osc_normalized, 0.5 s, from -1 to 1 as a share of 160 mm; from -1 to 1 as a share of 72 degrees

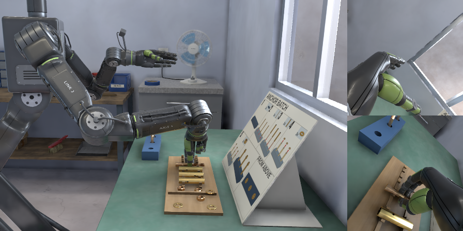R 507 -277 27, -1 1 -100, 25 97 1, 6, tips 15 37 124, 23 58 125, 6 58 125, -9 41 58, -21 40 52. L 505 74 355, 73 -67 -10, -68 -73 -5, 96, tips 15 12 123, 21 -106 124, 4 -106 125, -13 -107 122, -28 -104 102. Base. Camera 186 -1312 441, 24 94 -23, 97 -24 2

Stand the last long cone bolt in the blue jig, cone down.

[0.000, 0.003, 0.106, 0.000, 0.000, 0.000, 1.00, -0.007, 0.003, 0.003, 0.000, 0.000, 0.000, 0.000, 0.000, 0.000, -0.006, 0.004, -0.005, -0.002, 0.006, -0.004, 0.000, 0.000, 0.000, 0.000, 0.000, 0.000, -1.00, 0.000, 0.000, 0.000, 0.000, 0.000, 0.000, 0.000, 0.000, 0.000, 0.000, 0.000, 0.000, 0.000, 0.000, 0.000, 0.000, 0.000, 0.000]
